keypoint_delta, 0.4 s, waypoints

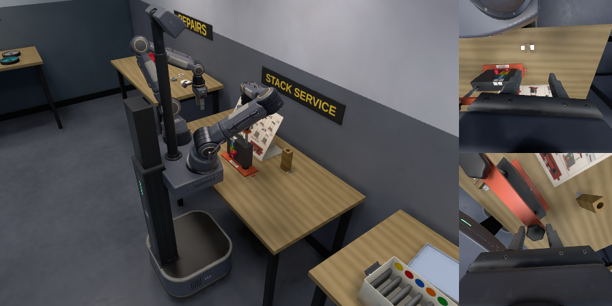R 94 882 1489, 0 100 0, 100 0 1, 43. L -171 837 1653, 0 100 0, -44 0 90, 56. Base. Camera 1897, 0 58 81, 100 0 0

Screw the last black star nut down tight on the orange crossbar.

R500500500512500500486500500 L500500500499500499500500500
